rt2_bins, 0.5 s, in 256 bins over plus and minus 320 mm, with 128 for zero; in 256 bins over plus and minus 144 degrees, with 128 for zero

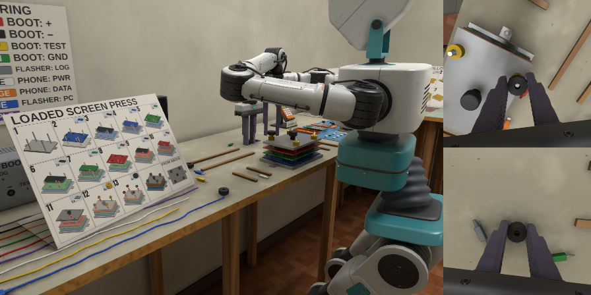R 557 -101 14, 0 0 -100, 22 97 0, 28. L 386 32 106, 0 0 -100, 90 43 0, 29. Base. Camera -136 1072 390, 56 -78 -28, -82 -58 -1

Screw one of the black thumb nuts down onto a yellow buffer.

0 128 128 128 128 128 128 209 128 127 128 128 128 171 167 128 128 128
